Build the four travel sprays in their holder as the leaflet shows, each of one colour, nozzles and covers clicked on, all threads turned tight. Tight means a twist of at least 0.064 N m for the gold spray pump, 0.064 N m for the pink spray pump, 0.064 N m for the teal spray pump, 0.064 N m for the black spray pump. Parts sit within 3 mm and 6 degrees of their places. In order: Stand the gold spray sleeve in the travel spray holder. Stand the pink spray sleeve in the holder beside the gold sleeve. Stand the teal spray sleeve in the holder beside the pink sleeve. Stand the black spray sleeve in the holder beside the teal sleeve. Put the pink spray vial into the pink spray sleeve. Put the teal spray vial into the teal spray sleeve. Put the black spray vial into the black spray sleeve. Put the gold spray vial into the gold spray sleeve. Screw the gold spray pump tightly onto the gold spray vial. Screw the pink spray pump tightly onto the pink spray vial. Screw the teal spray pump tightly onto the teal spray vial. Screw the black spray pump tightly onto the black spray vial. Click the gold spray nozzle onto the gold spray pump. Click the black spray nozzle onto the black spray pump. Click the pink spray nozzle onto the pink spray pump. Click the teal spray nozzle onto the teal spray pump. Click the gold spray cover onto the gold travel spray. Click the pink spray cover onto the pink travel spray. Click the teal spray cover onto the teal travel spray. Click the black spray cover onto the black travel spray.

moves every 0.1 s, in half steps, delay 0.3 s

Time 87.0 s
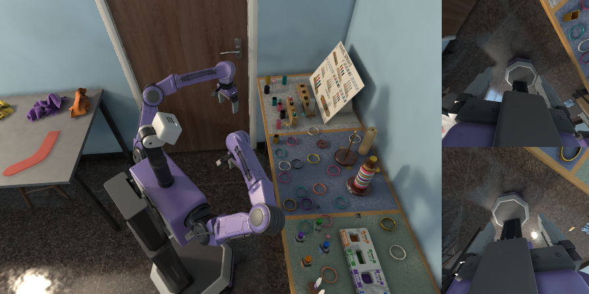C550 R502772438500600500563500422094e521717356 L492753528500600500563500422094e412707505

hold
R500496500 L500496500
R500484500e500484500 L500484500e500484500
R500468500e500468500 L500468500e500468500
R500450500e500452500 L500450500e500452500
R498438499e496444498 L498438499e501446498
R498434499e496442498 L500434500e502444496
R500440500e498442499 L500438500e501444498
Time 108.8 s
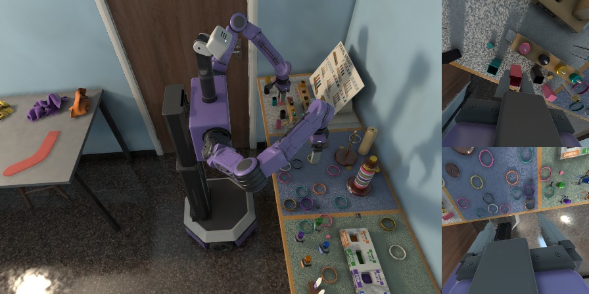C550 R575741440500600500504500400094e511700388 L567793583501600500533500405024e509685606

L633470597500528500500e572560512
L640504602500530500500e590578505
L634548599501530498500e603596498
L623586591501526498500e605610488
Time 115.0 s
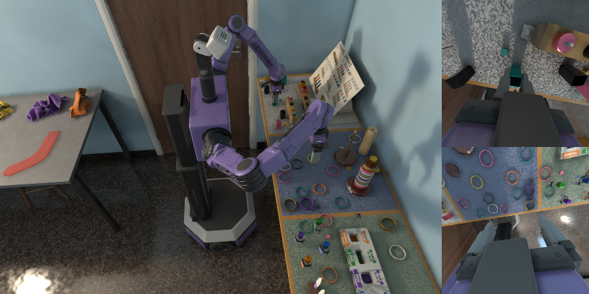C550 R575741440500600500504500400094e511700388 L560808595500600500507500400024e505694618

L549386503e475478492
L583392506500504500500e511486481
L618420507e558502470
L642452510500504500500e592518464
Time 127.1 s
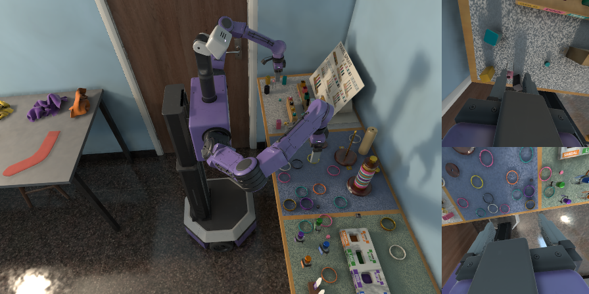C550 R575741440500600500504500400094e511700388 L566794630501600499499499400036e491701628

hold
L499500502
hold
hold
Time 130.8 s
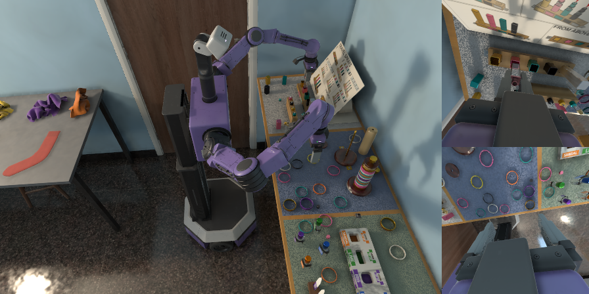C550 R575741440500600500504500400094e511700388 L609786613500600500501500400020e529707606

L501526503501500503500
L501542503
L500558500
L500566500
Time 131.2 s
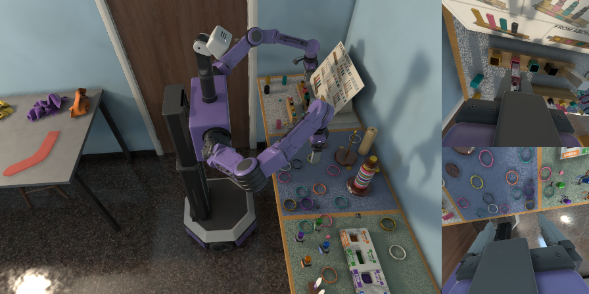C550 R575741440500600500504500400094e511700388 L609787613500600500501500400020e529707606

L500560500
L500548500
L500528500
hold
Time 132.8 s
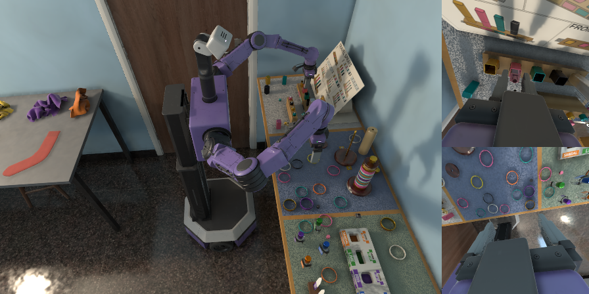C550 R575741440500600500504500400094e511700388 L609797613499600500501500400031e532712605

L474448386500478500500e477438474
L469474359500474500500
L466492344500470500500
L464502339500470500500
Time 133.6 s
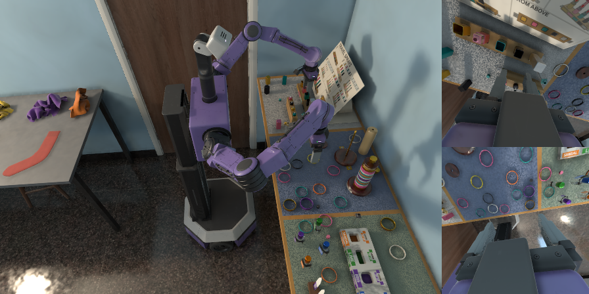C550 R575741440500600500504500400094e511700388 L602779580500600501523501403037e526693596

L481570418498484499500e526514450
L490550451e519514469
L496528480e510508487
Le506504496
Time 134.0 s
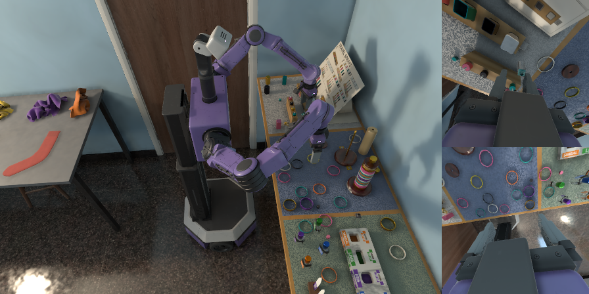C550 R575741440500600500504500400094e511700388 L597790557500600500538501407037e529690583

L498504499500500500500
hold
hold
hold
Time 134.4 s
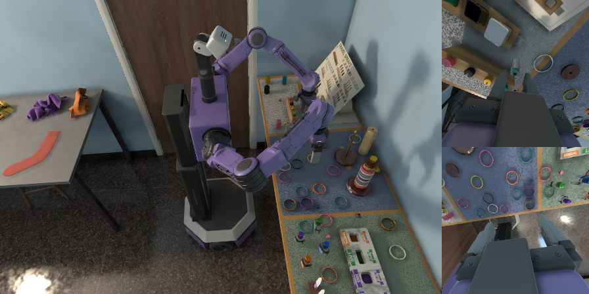C550 R575741440500600500504500400094e511700388 L596795553500600500540500408037e532692579

L499526502
L501548503500502500500
L501554503
L502540501
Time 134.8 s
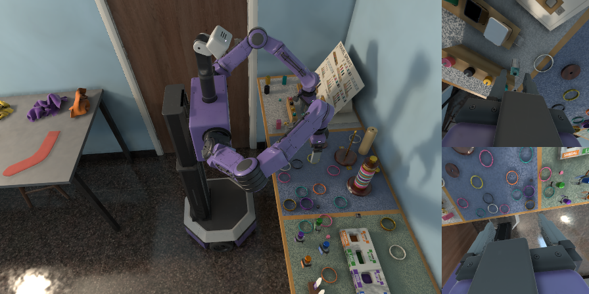C550 R575741440500600500504500400094e511700388 L596795553500600500540500408037e532692578

L499520502500502500500
L499508502500502500463
hold
L500500500
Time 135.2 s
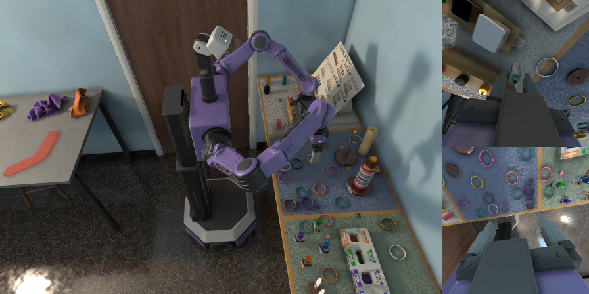C550 R575741440500600500504500400094e511700388 L596802553500600500539500408037e535695578

hold
L500496500
L500478500
L500454500
L500418500e469466514
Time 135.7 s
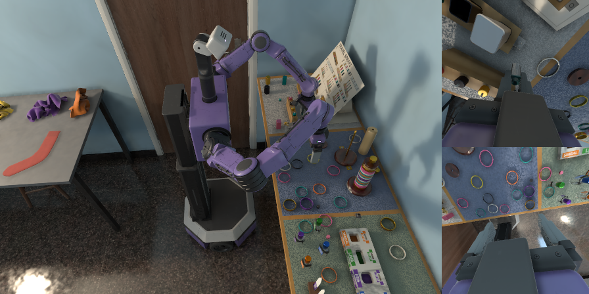C550 R575741440500600500504500400094e511700388 L596803553500600500538500408020e535696578

L500390504e459456521
L506372525500506500500
L515366553500512500500
L527376592499522502500
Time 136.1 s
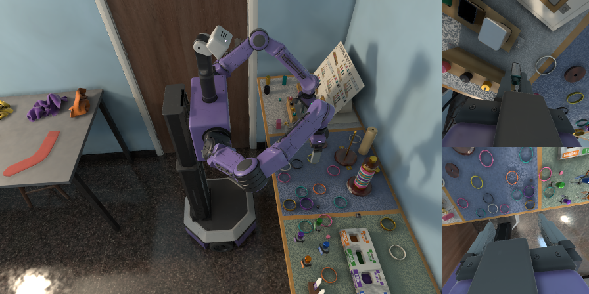C550 R575741440500600500504500400094e511700388 L596797553500600500538500408020e533693578

L538392624499530502500
L543430647499536502500
L545472657500536500500e504544571
L542528650502534501500e518562564
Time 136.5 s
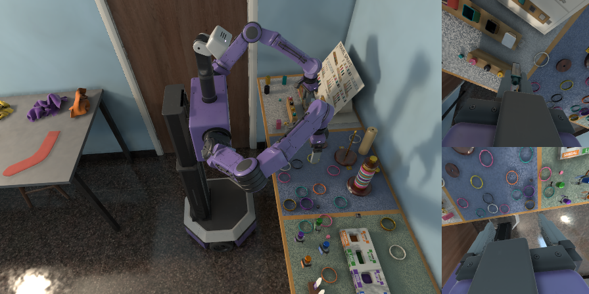C550 R575741440500600500504500400094e511700388 L599773562500600500531500405020e524686587

L538570633503532499500
L528594600503524499500
L519594562501516498500
L510574529
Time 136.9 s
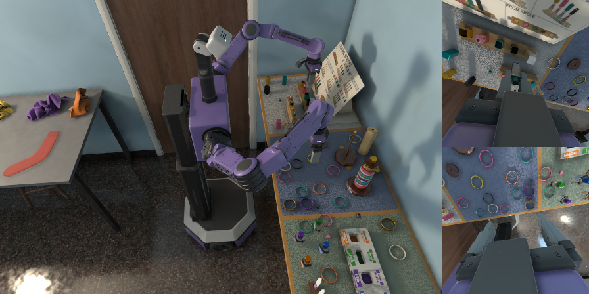C550 R575741440500600500504500400094e511700388 L606769587499600499511499401020e526695598

L504552511
L501528503
hold
hold
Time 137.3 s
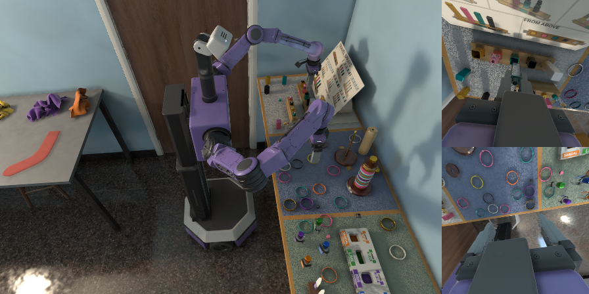C550 R575741440500600500504500400094e511700388 L609782598499600499502499400020e529702601

hold
hold
L498504499503500499506
L496510500504500500500
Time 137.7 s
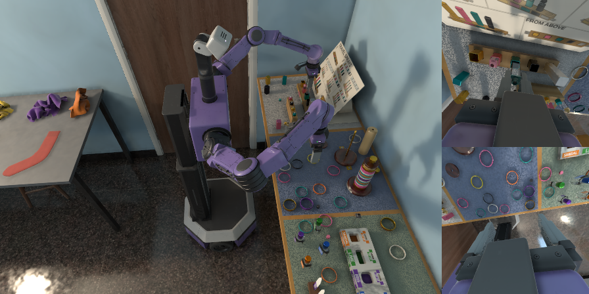C550 R575741440500600500504500400094e511700388 L609786598500600500502500400020e530703601

L496524500
L497538501
L500556500
L500564500
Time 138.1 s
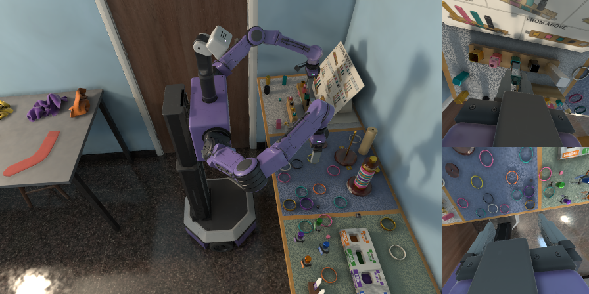C550 R575741440500600500504500400094e511700388 L609787598500600501502501400020e530703601

L500560500
L500546500
L500528500
hold
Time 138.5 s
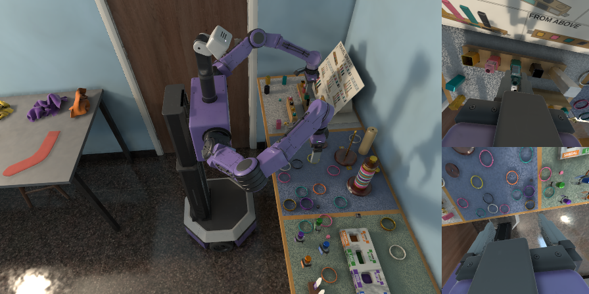C550 R575741440500600500504500400094e511700388 L609796598500600501502501400020e532706601

hold
hold
L498500499500500500511
Le497502507
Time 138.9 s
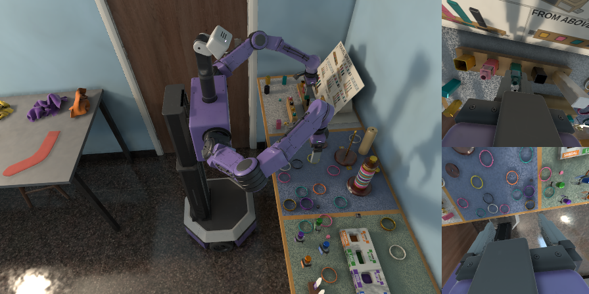C550 R575741440500600500504500400094e511700388 L609801598500600502502502400020e534708600

hold
hold
L500496500
L500476500
L500448500
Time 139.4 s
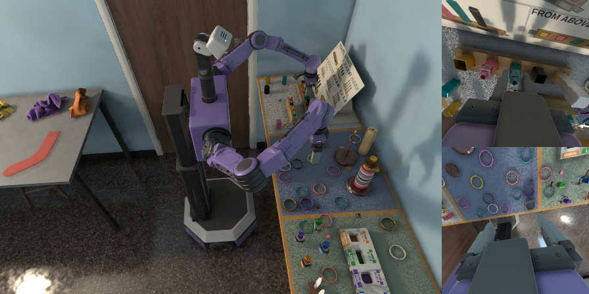C550 R575741440500600500504500400094e511700388 L609801598500600502502502400031e533709601

L495416502
L481400502
L446414506
L408444507e414438546
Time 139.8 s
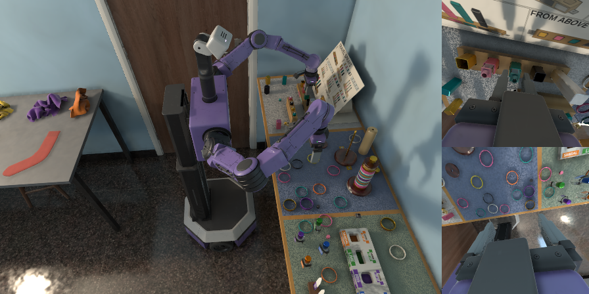C550 R575741440500600500504500400094e511700388 L609798598500600501502501400031e533707601

L371474512497500501500
L353492512
L370500509
L401502504
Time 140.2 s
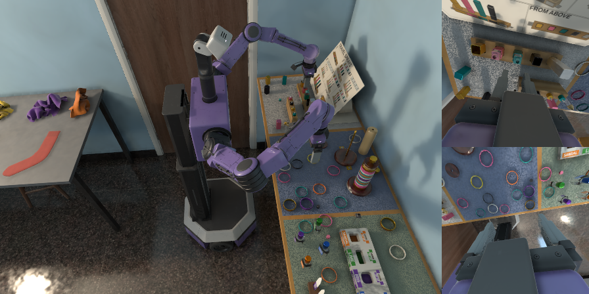C550 R575741440500600500504500400094e511700388 L602784599501600502502502400031e524697604

L443502499
hold
hold
L497502501499500502500
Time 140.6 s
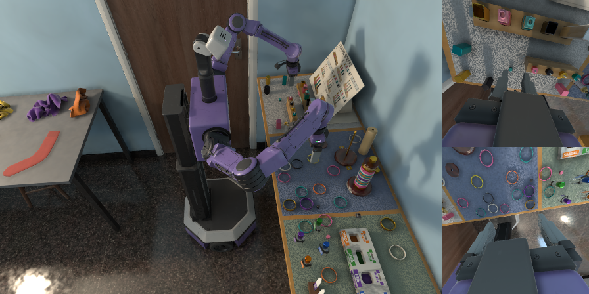C550 R575741440500600500504500400094e511700388 L581782601501600500502500400031e506690613

hold
hold
B500500498
B500500490
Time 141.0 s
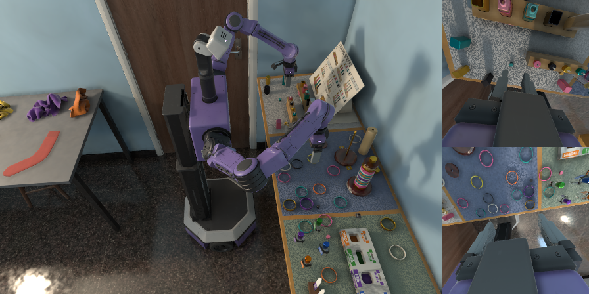C550 R575741440500600500504500400094e511700388 L578783601500600500502500400031e504690614

B500500479
R499500497 L501498498 B500500466
L502498496 B500500455
B500500446
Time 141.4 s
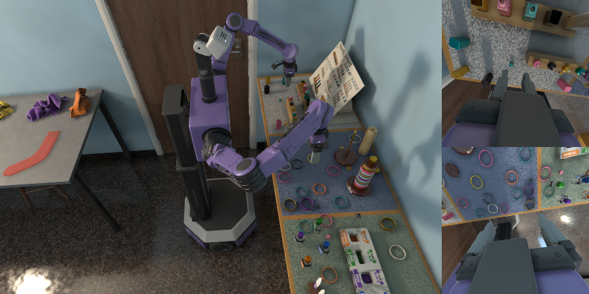C550 R574741438500600500502500400094e508700386 L579783599500600500500500400031e507690613

R499500497500502500500 L502500496500502500500 B500500438
B500500430
R498500499 B500500424
B500500420
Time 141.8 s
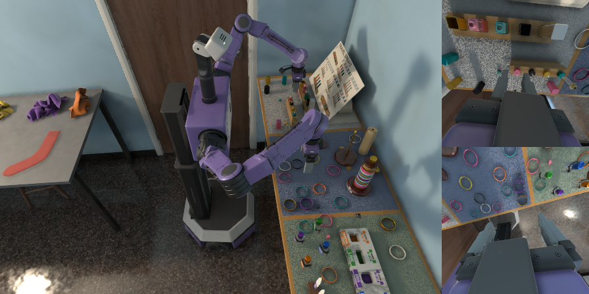C550 R566741426500600500491500400094e496700382 L589783585500600500489500401031e518690608

B500500418
B500500416
B500500416
L500500500 B500500418
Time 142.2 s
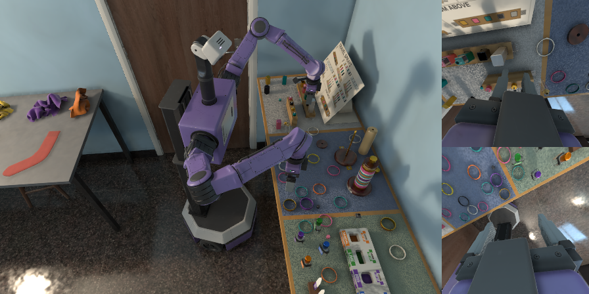C550 R548741405500600500469500405094e470700377 L603783556500600500468500405031e538690593

B500500423
B500500428
B500500435
B500500443
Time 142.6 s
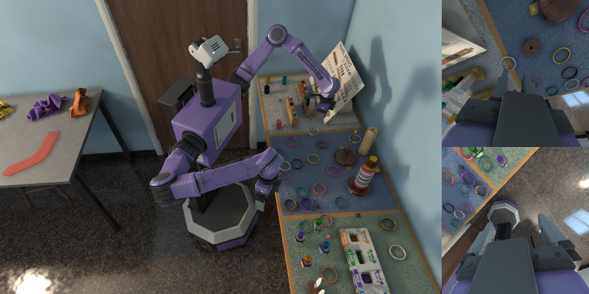C550 R522741387500600500448500415094e439701379 L612783521500600500446500416031e557690572

B500500453
L501500503 B500500464
B500500475
R504498502 L500500504 B500500486
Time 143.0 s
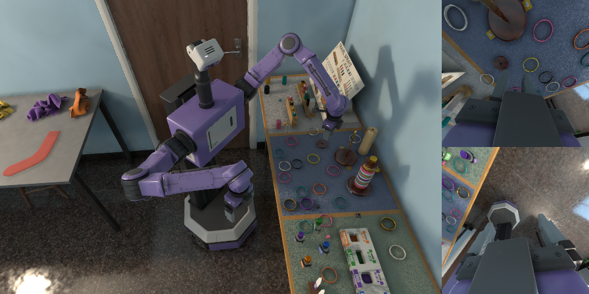C550 R498741378500600500433500426094e416701385 L612783492500600500431500428031e569690553

R504498502500498500500 L500500504500498500500 B502500491
B507500483
B514499466
R500504496 L501500494 B521499448
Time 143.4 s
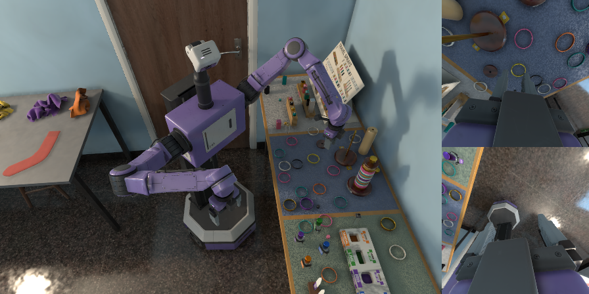C550 R488741375500600500427500432094e406700389 L611783479500600500425500433031e572690544

B526498437
R496504494 B528498433
R496500498500502500500 L499500497500502500500 B527498434
B524499443
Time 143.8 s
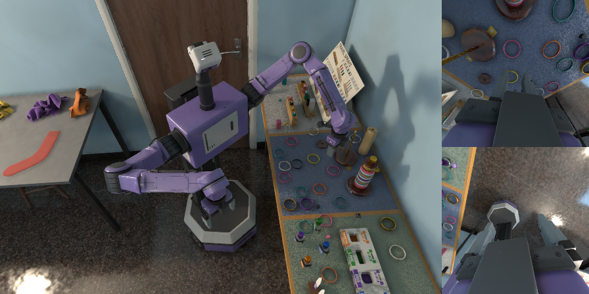C550 R481741371500600500422500438094e400700390 L611783464500600500420500439031e578690531

B519499455
R503498504 B512500472
L500500504
R505498504500498500500 L501498507
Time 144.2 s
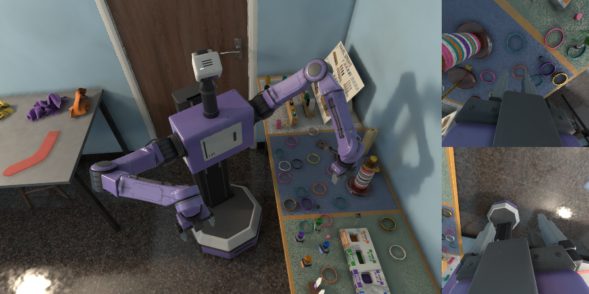C550 R460742359500600500410500456094e385701396 L607783424500600500410500457031e589690494

hold
hold
hold
hold
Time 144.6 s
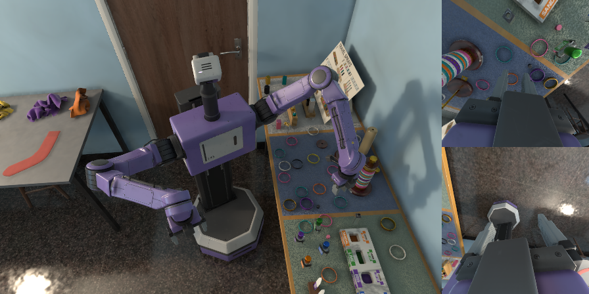C550 R457741358500600500409500458094e384700396 L606783418500600500408500460031e590690491

hold
hold
L509500491500486500500
L521506475500466500506
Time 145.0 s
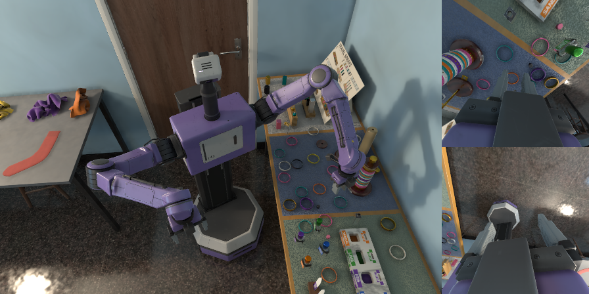C550 R457742357500600500409500458094e384700396 L606783418500600500408500460031e590690491

L544528445500432500500
L561550423500402500500e492528390
L575562407500380500500e491548370
L577560404500376500500e490564371
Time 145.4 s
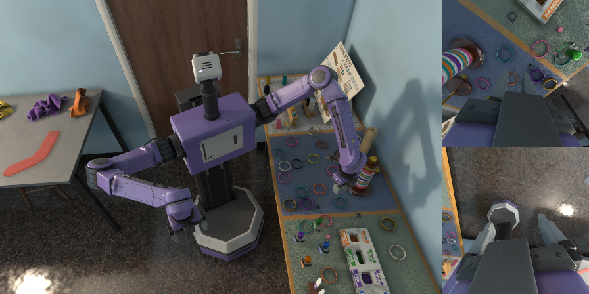C550 R457741358500600500409500458094e384700396 L607783417500600500411500454037e589689489

L565544420498396499500
L546526440498426499500
L524510467496458498500
L511502485
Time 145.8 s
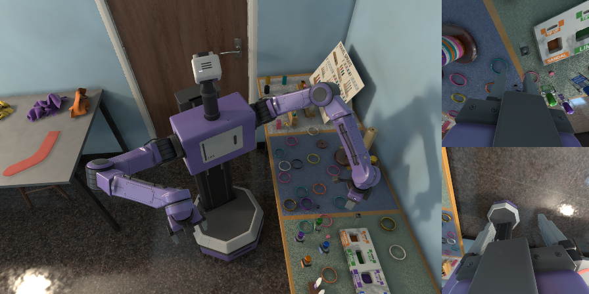C550 R457741357500600500409500458094e384700396 L618791403499600501453500412037e588696470

hold
L503500499501498498500
hold
L500500500
